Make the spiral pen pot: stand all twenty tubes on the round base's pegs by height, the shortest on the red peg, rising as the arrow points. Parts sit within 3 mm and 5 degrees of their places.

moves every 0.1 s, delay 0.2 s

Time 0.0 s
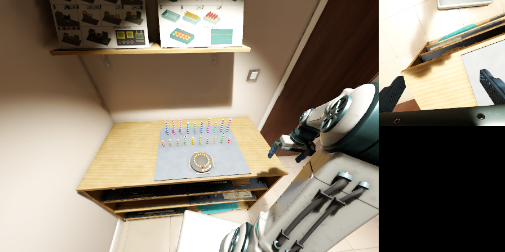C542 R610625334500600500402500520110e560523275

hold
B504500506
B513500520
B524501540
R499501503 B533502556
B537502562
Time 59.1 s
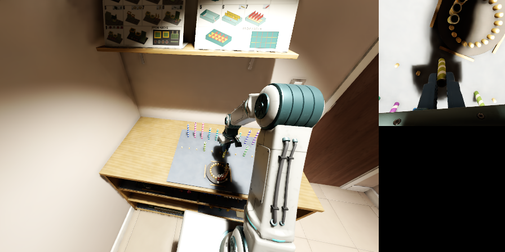C542 R554655366500600501405501469012e550534303

R500502485
hold
R500501500
hold
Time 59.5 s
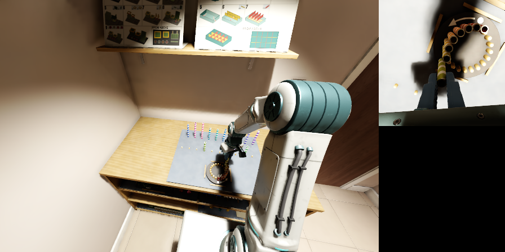C542 R555656354500600501405500469012e550530296

R500500499
R498500497
R496501495
R496502496
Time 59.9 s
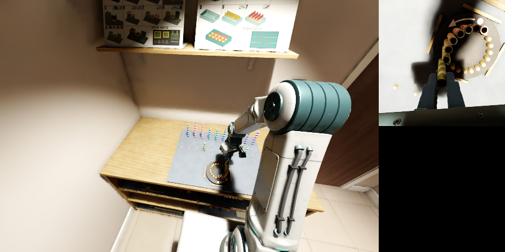C542 R555656354500600500405500469012e550530296

R497502497
R498503498
R499504499
R500507500
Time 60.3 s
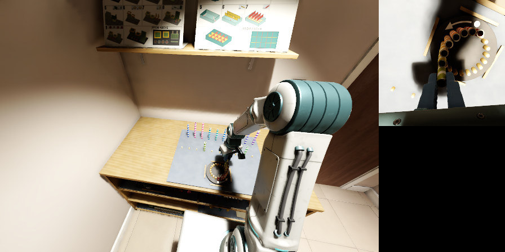C542 R553657353500600500405500469012e549530295

R500510500
R500512500
R500511500
R500507500
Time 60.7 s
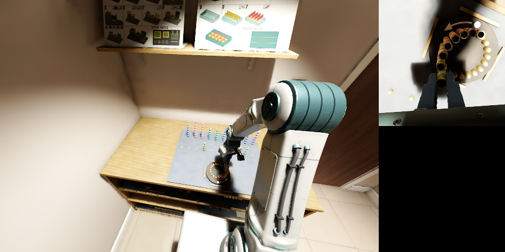C542 R553660352500600500405500469012e550531297

hold
hold
R500501500500499500510
hold
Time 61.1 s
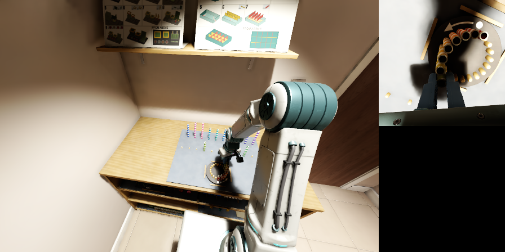C542 R553663352500600500405500470012e550532300

hold
hold
hold
hold
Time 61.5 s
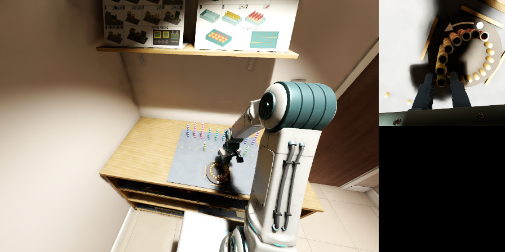C542 R553663352500600500405500469022e550532300

R501490500
R500481501
R495478506500499500500
R489483514500497500506
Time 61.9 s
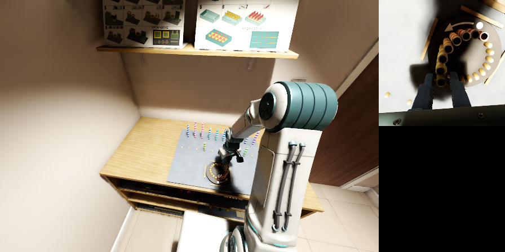C542 R553662352500600500405500469022e550532298

R483490524500495500500
R478496531500493500500
R474501535500491500500
R471503538500491500500
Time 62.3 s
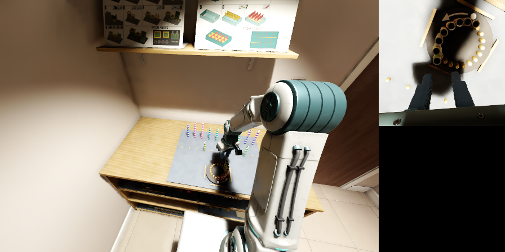C542 R549654358500600500406500465028e548530297

R470504539500491500500
R471504539500491500500
R473504536500491500500
R476503532500492501500
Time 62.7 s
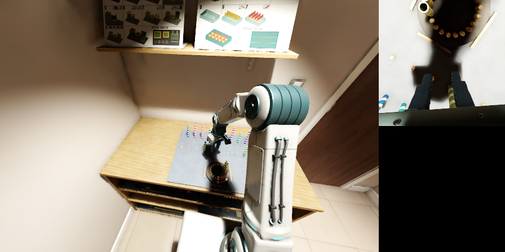C542 R537655373500600500412500453028e544537307

R481503526501494501500
R486503520501495500500
R493502510
R498501503
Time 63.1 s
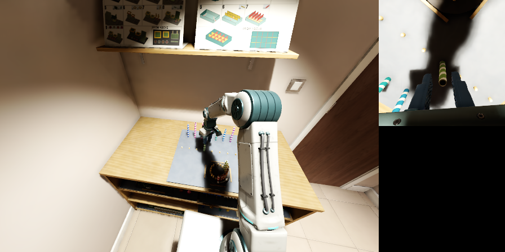C542 R527657387500600500418500443028e541545317

hold
R500500500
R500501500
R501507500
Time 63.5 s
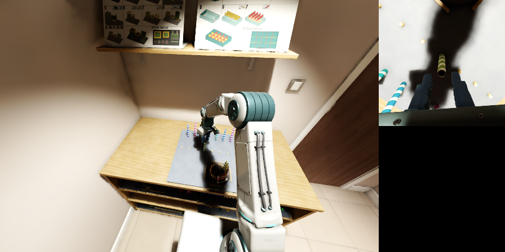C542 R525657389500600500419500441028e540547319

R501514499
R501517500
R500514500
R500508499
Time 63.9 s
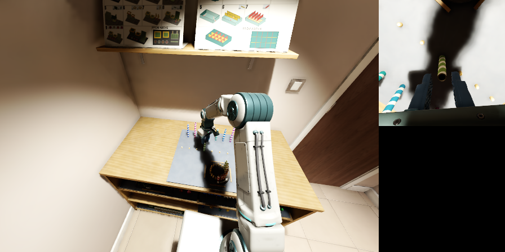C542 R525661389500600500419500441028e540548320

hold
hold
R500500500500500500482
hold
